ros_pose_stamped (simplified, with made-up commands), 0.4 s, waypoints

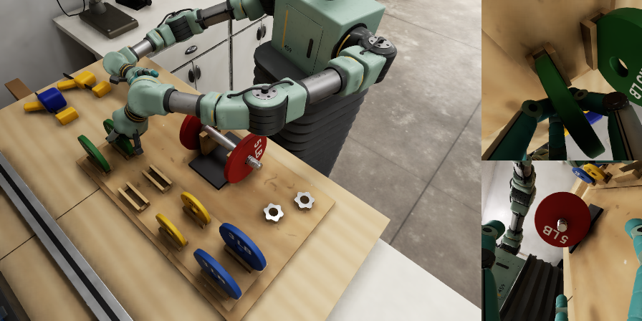R 533 -147 105, -25 97 1, 0 1 -100, 142, tips 0 -82 146, 76 44 143, -69 40 147. L 697 -79 75, 37 -44 -82, 90 38 21, 6, tips 0 14 144, -9 6 137, 4 -7 142. Base. Camera 720 585 738, -33 -49 -81, -83 55 1
right_pose: {position: {x: 0.5330, y: -0.1470, z: 0.1050}, orientation: {x: -0.699, y: -0.090, z: 0.089, w: 0.704}}
right_gripper: {position: 0.1421}
right_thumb: {thumb_x: 0.0000, thumb_y: -0.0820, thumb_z: 0.1462}
right_index: {index_x: 0.0758, index_y: 0.0440, index_z: 0.1431}
right_middle: {middle_x: -0.0690, middle_y: 0.0398, middle_z: 0.1466}
left_pose: {position: {x: 0.6969, y: -0.0789, z: 0.0755}, orientation: {x: 0.553, y: 0.776, z: -0.075, w: 0.293}}
left_gripper: {position: 0.0056}
left_thumb: {thumb_x: 0.0000, thumb_y: 0.0138, thumb_z: 0.1438}
left_index: {index_x: -0.0086, index_y: 0.0063, index_z: 0.1367}
left_middle: {middle_x: 0.0043, middle_y: -0.0067, middle_z: 0.1421}
base: {forward: 0.0000, left: 0.0000, turn_left: 0.000}

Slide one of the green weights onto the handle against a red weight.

right_pose: {position: {x: 0.5317, y: -0.1467, z: 0.1050}, orientation: {x: -0.700, y: -0.090, z: 0.089, w: 0.703}}
right_gripper: {position: 0.1404}
right_thumb: {thumb_x: 0.0000, thumb_y: -0.0772, thumb_z: 0.1473}
right_index: {index_x: 0.0637, index_y: 0.0367, index_z: 0.1481}
right_middle: {middle_x: -0.0632, middle_y: 0.0365, middle_z: 0.1482}
left_pose: {position: {x: 0.6956, y: -0.0783, z: 0.0818}, orientation: {x: 0.554, y: 0.774, z: -0.072, w: 0.299}}
left_gripper: {position: 0.0260}
left_thumb: {thumb_x: 0.0000, thumb_y: -0.0071, thumb_z: 0.1317}
left_index: {index_x: -0.0244, index_y: 0.0144, index_z: 0.1217}
left_middle: {middle_x: 0.0239, middle_y: 0.0135, middle_z: 0.1193}
base: {forward: 0.0000, left: -0.0001, turn_left: -0.001}
